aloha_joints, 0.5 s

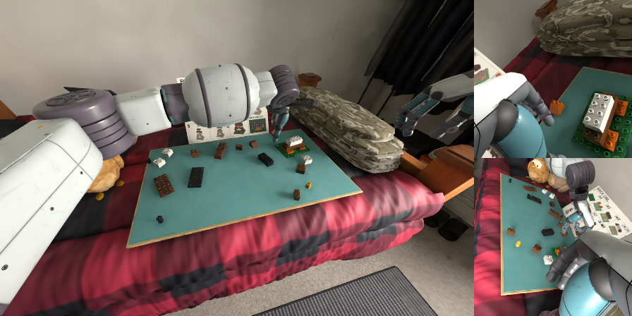R joints -8 84 66 100 119 -88 -50, 549 -578 243, -1 0 -100, 50 87 -1, 45, tips 21 25 153, 34 91 155, 9 91 155. L joints 124 6 -88 87 54 -73 62, 791 -265 110, 2 1 -100, -92 39 -2, 31, tips 21 -23 153, 22 -94 155, 8 -55 93. Torso joints 271. Camera 263 -13 480, 73 -12 -68, -16 -99 0
[2.172, 0.107, -1.529, 1.514, 0.949, -1.274, 1.073, 0.26, 0.021, -0.023, 0.153, 0.022, -0.094, 0.155, 0.008, -0.055, 0.093, -0.148, 1.463, 1.146, 1.754, 2.074, -1.540, -0.870, 0.38, 0.021, 0.025, 0.153, 0.034, 0.091, 0.155, 0.009, 0.091, 0.155, 0.271]

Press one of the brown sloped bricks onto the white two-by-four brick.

[2.132, 0.229, -1.487, 1.531, 1.143, -1.069, 0.582, 0.24, 0.022, -0.025, 0.153, 0.022, -0.091, 0.155, 0.008, -0.055, 0.092, -0.149, 1.463, 1.144, 1.753, 2.073, -1.539, -0.871, 0.39, 0.021, 0.025, 0.153, 0.034, 0.091, 0.155, 0.009, 0.092, 0.155, 0.272]
